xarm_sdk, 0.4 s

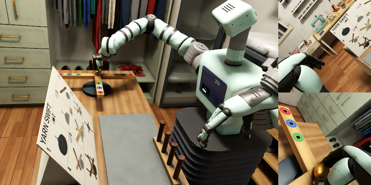R 554 -383 118, -1 1 -100, 35 -93 -1, 26, tips 12 20 104, 18 59 106, 3 59 105. L 381 431 371, 0 0 -100, -100 0 0, 81, tips 13 10 103, 18 -89 104, 3 -90 105. Base. Camera 647 684 626, -27 -83 -50, -96 24 13
right.set_servo_cartesian([554.0, -382.8, 118.1, -179.1, 0.1, 20.8])
right.set_gripper_position(279)
right.move_thumb(12.4, 19.7, 104.4)
right.move_index(17.6, 59.0, 105.6)
right.move_middle(3.1, 58.6, 105.5)
left.set_servo_cartesian([381.0, 431.4, 370.9, 179.9, -0.1, -89.9])
left.set_gripper_position(850)
left.move_thumb(12.7, 10.3, 103.3)
left.move_index(17.8, -89.0, 104.3)
left.move_middle(3.5, -89.5, 105.2)
base.move(0.0, 0.0, 0.0)

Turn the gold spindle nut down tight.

right.set_servo_cartesian([555.2, -383.4, 119.9, -179.8, 0.5, -12.8])
right.set_gripper_position(122)
right.move_thumb(12.9, 22.0, 104.3)
right.move_index(18.1, 57.6, 104.9)
right.move_middle(2.8, 57.1, 105.0)
left.set_servo_cartesian([381.0, 432.0, 370.7, 179.9, -0.1, -89.9])
base.move(0.1, 0.1, 0.0)
